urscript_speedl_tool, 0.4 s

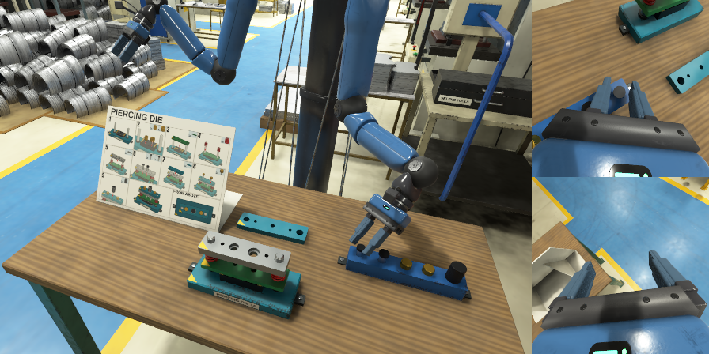R -507 297 1160, -58 70 -43, -60 0 80, 94. L 250 573 537, -58 72 -37, -54 0 84, 33. Base. Camera 650, 1 57 82, 100 -3 0

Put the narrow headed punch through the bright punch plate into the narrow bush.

speedl(in_tool([0.000, 0.000, 0.000, 0.00, 0.00, 0.00]), a=5) # right
rq_move(0) # right
speedl(in_tool([0.001, -0.001, 0.001, 0.01, 0.00, 0.02]), a=5) # left
rq_move(254) # left
set_base([0.000, 0.000, 0.000])
